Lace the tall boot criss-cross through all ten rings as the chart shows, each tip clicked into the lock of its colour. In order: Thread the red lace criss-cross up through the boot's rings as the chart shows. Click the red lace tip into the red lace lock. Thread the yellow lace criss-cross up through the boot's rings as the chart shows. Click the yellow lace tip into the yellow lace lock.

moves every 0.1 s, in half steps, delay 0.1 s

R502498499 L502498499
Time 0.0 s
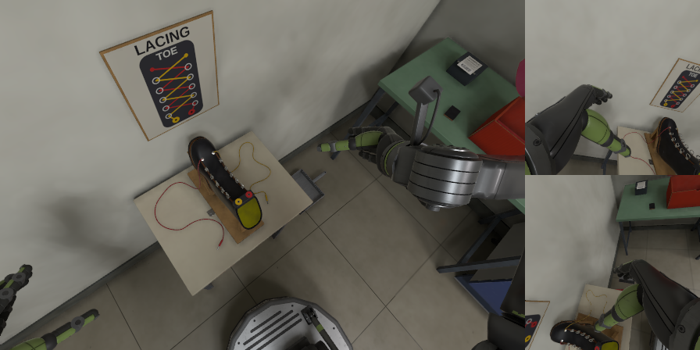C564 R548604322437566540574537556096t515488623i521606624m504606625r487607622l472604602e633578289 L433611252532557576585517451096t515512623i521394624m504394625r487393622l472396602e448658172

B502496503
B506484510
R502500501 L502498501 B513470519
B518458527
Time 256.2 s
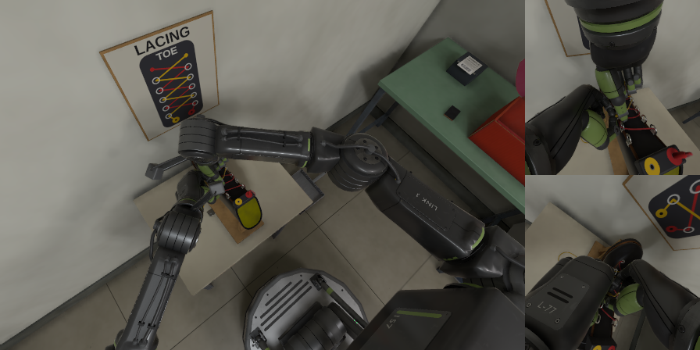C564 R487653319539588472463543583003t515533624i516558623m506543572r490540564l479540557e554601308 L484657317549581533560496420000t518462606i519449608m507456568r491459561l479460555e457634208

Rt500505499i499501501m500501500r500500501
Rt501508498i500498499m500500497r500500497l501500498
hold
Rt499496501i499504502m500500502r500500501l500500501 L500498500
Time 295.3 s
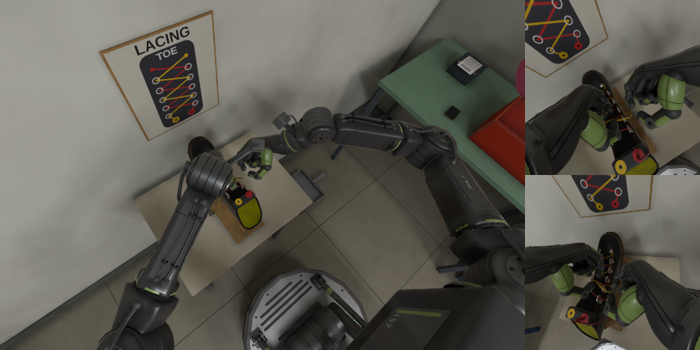C564 R504651322456561434441536572006t517532606i518562607m506544574r490540566l478539559e615624333 L493651320532595493549477416005t517468606i518438608m506457574r490460566l479461560e463620231

R510510505495512531500 L504502501490504507500
R509508503495510525500
R506506500497506518500
R502502499497504511500
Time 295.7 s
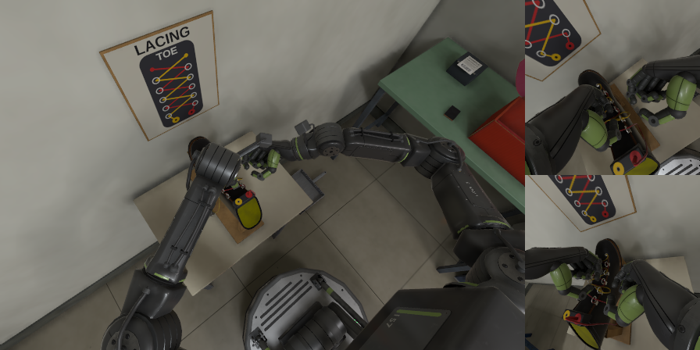C564 R505653323440548436440526576006t517532606i518562607m506544574r490540566l478539559e625631330 L494652320527595486548474416005t517468606i518438608m506457574r490460566l479461560e466618236

hold
hold
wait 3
L499498496
R499498496
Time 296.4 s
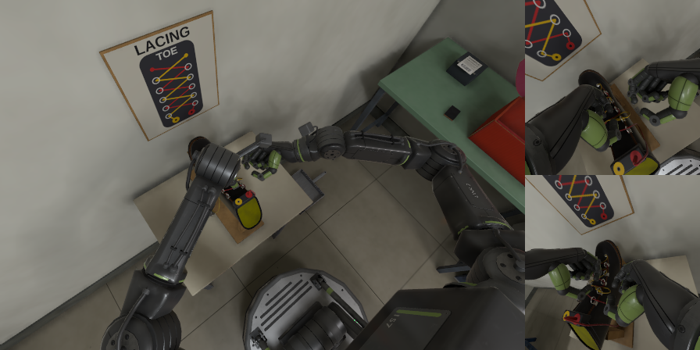C564 R505653324437545436440525576006t517532606i518562607m506544574r490540566l478539559e627632329 L494652320527595486548474416005t517468606i518438608m506457574r490460566l479461560e466618236

L499498496
hold
R499498498
hold
R499496498503498497500 L499496496499496498500
R497496497508496493500 L496496493498492492500
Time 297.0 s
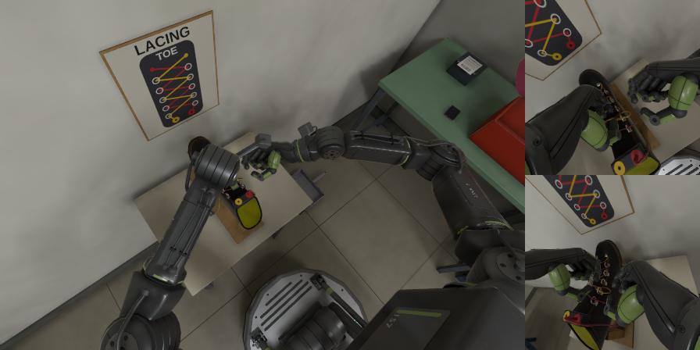C564 R505653323437545436440525576006t517532606i518562607m506544574r490540566l478539559e626632329 L493652320527595486548474416005t517468606i518438608m506457574r490460566l479461560e465618235

R494494493517494488500 L491498490495488485500
R491494492524492482500 L488498487493482477500
R491492492527490479500 L489498484492480475500
R491494492529488479500 L489498484492480475500
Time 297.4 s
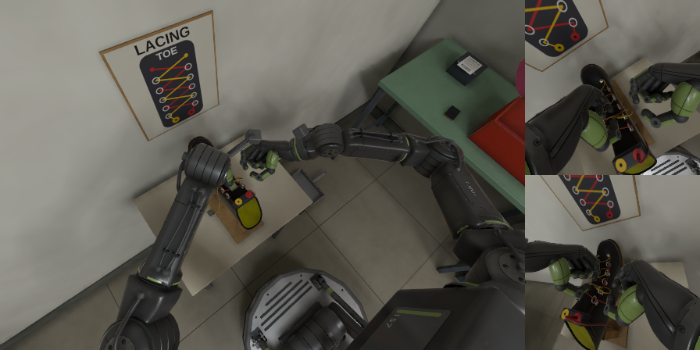C564 R504653323444557439439522576006t517532606i518562607m506544574r490540566l478539559e623630331 L492651318539591486552466422005t517468606i518438608m506457574r490460566l479461560e465619234

R491494492529488479500 L493498490495486483500
R491494492531488478500e459466510 L496498493497492490500
R491492492531488478500e457464509 L499498496498496494500
R491494490529490479500e454466506
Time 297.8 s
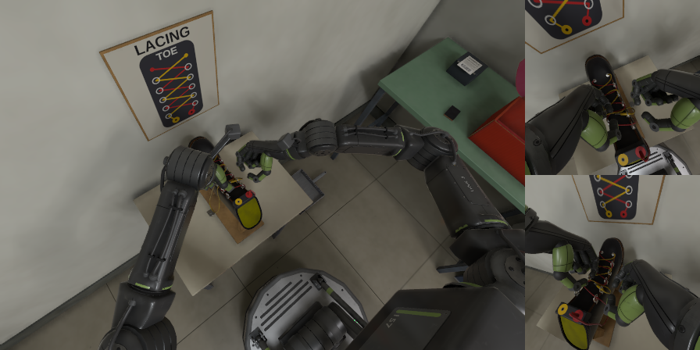C564 R503653322460577450435515575006t517532606i518562607m506544574r490540566l478539559e615624333 L491651316552585488555456429005t517468606i518438608m506457574r490460566l479461560e464621232

R491496490525490480500e457474503
R491498492524492482500
R493504492516494489500
R493508490509496495500
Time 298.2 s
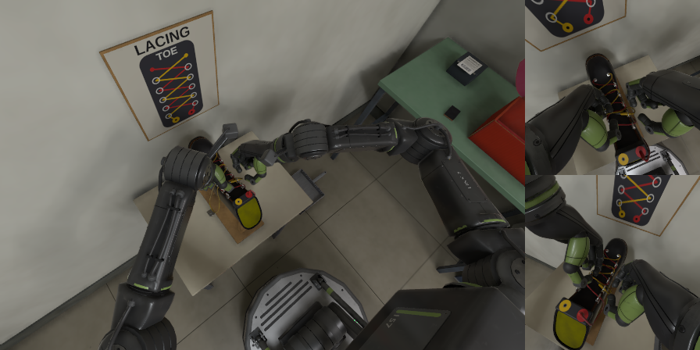C564 R502653321476590464432510572006t517532606i518562607m506544574r490540566l478539559e606618334 L491651316553584488555455430005t517468606i518438608m506457574r490460566l479461560e464621232

R493510492
R496510493
R499506496
hold
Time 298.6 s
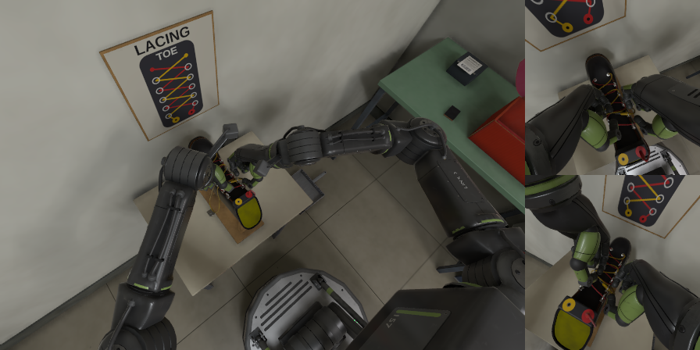C564 R500656320478592468431509571006t517532606i518562607m506544574r490540566l478539559e604618333 L491651316553584488555455430005t517468606i518438608m506457574r490460566l479461560e464621232

R499500498
hold
R501498498
hold
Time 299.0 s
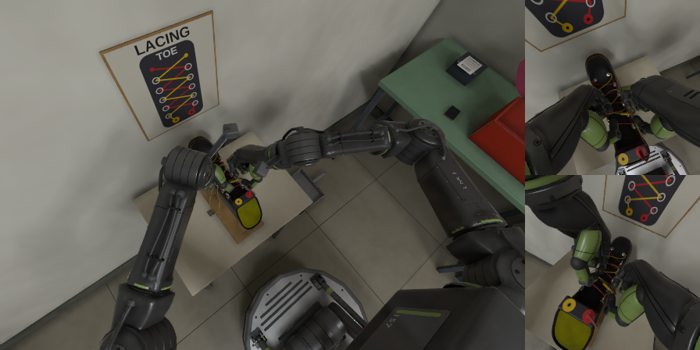C564 R500656320478592467431509571006t517532606i518562607m506544574r490540566l478539559e603618333 L491651316553584488555455430005t517468606i518438608m506457574r490460566l479461560e464621232

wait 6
Rt500505500i500496501
hold
Ri500495500
Ri500494500
Ri501494500
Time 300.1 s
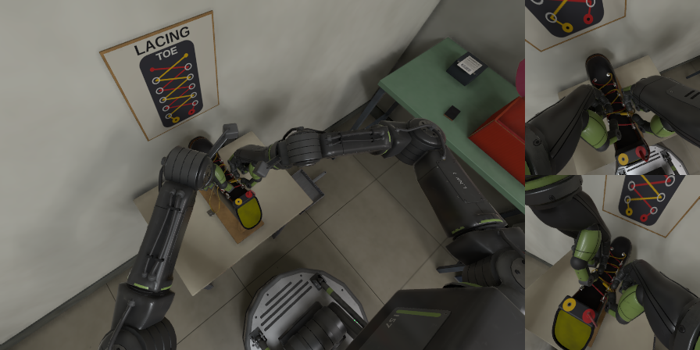C564 R500656320478592467431509572000t517537606i518558608m506544574r490540566l478539559e603618333 L491651316553584488555455430005t517468606i518438608m506457574r490460566l479461560e464621232

Rt500501500i501495500
Rt500502500i501494499
Rt500504499i500499499
Rt500504499
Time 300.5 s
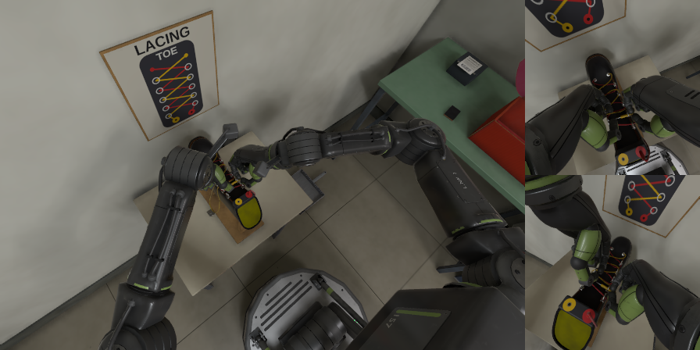C564 R500656320478592467431509572000t517537607i519553609m506544574r490540566l478539559e603618333 L491651316553584488555455430005t517468606i518438608m506457574r490460566l479461560e464621232

Rt500505499
Rt500505500
hold
Rt500505500
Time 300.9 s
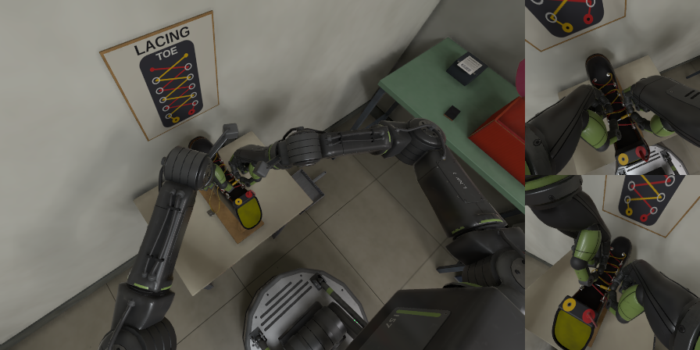C564 R500656320478592467431509572000t517541607i519554608m506544574r490540566l478539559e603618333 L491651316553584488555455430005t517468606i518438608m506457574r490460566l479461560e464621232

Rt500505499
Rt501502498i501497498m500500499r500500499
Rt501502498i501495498m500500497r500500498l501501498
Rr500500497
